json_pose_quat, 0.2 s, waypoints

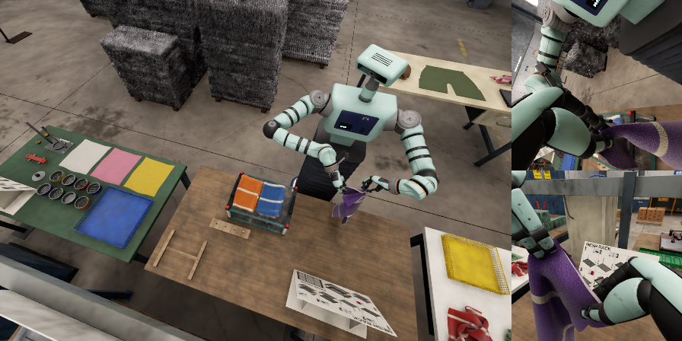R 435 13 1244, -7 71 -71, 100 9 0, 0, tips 12 31 105, 16 43 106, 4 43 106. L 444 85 1299, 17 -25 -95, 66 75 -7, 1, tips 14 -31 105, 18 -44 106, 3 -44 105. Base. Camera 1005 -280 2125, -51 -14 -85, -31 95 2
{"right": {"position": [0.435, 0.013, 1.244], "rotation": [0.284, -0.623, -0.682, -0.258], "gripper": 0.000, "thumb": [0.012, 0.031, 0.105], "index": [0.016, 0.043, 0.106], "middle": [0.004, 0.043, 0.106]}, "left": {"position": [0.444, 0.085, 1.299], "rotation": [0.127, 0.346, 0.926, -0.086], "gripper": 0.001, "thumb": [0.014, -0.031, 0.105], "index": [0.018, -0.044, 0.106], "middle": [0.003, -0.044, 0.105]}, "base": [0.000, 0.000, 0.000]}

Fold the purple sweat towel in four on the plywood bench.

{"right": {"position": [0.437, 0.012, 1.254], "rotation": [0.260, -0.616, -0.695, -0.265], "thumb": [0.015, 0.056, 0.096], "index": [0.016, 0.027, 0.099], "middle": [0.004, 0.035, 0.102]}, "left": {"position": [0.447, 0.090, 1.297], "rotation": [0.108, 0.288, 0.948, -0.076], "gripper": 0.000, "thumb": [0.015, -0.051, 0.096], "index": [0.017, -0.028, 0.099], "middle": [0.004, -0.038, 0.102]}, "base": [0.000, -0.001, 0.000]}
